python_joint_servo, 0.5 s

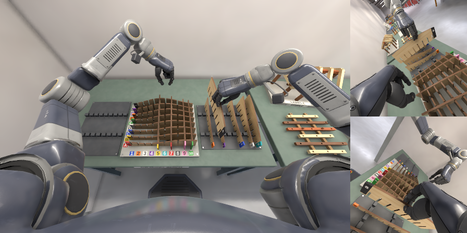R joints 67 84 -79 100 116 -75 -62, 433 -199 261, 13 5 -99, 0 100 5, 1, tips 15 39 124, 24 54 125, 7 55 125, -10 43 56, -22 41 51. L joints 22 83 -68 60 104 -84 -52, 557 45 266, -5 0 -100, -1 100 0, 10, tips 15 -29 124, 15 -65 126, 7 -43 74, -10 -40 66, -21 -39 60. Torso joints 672. Base. Head 0 57. Camera 104 -1 664, 54 0 -84, 0 -100 0
right.servo_j([1.177, 1.460, -1.378, 1.744, 2.027, -1.306, -1.077])
right.gripper.move(0.001)
right.move_thumb(0.015, 0.039, 0.124)
right.move_index(0.024, 0.054, 0.125)
right.move_middle(0.007, 0.055, 0.125)
right.move_ring(-0.010, 0.043, 0.056)
right.move_little(-0.022, 0.041, 0.051)
left.servo_j([0.382, 1.445, -1.194, 1.041, 1.812, -1.468, -0.912])
left.gripper.move(0.010)
left.move_thumb(0.015, -0.029, 0.124)
left.move_index(0.015, -0.065, 0.126)
left.move_middle(0.007, -0.043, 0.074)
left.move_ring(-0.010, -0.040, 0.066)
left.move_little(-0.021, -0.039, 0.060)
torso.move(0.672)
base.move(0.000, 0.000, 0.000)
head.move(0.001, 1.000)

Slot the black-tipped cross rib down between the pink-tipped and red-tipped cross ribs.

right.servo_j([0.879, 1.530, -1.432, 1.839, 1.891, -1.072, -0.714])
right.gripper.move(0.000)
right.move_thumb(0.017, 0.058, 0.116)
right.move_index(0.021, 0.043, 0.121)
right.move_middle(0.006, 0.045, 0.120)
right.move_ring(-0.011, 0.042, 0.056)
right.move_little(-0.021, 0.040, 0.052)
left.servo_j([0.383, 1.447, -1.192, 1.042, 1.813, -1.469, -0.911])
left.move_thumb(0.015, -0.030, 0.124)
left.move_middle(0.006, -0.043, 0.073)
left.move_ring(-0.010, -0.040, 0.065)
left.move_little(-0.021, -0.039, 0.059)
torso.move(0.671)
